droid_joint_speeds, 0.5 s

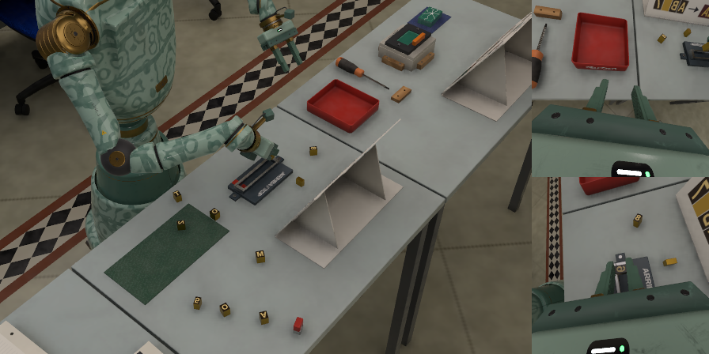R joints 42 23 -44 88 87 -78 -17, 515 -43 74, 17 64 -75, 97 -24 1, 20. L joints 3 70 -24 129 49 -49 43, 431 285 111, 64 -30 -70, -42 -91 0, 42. Torso joints 366. Base. Camera 1149 -1353 1474, -31 62 -72, 90 43 -1

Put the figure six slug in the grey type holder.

[-0.01, -0.03, -0.01, -0.06, 0.01, 0.01, -0.03, 1.00, 0.00, 0.00, 0.00, 0.00, 0.00, 0.00, 0.00, 0.62, 0.000, 0.000, 0.000, 0.000]
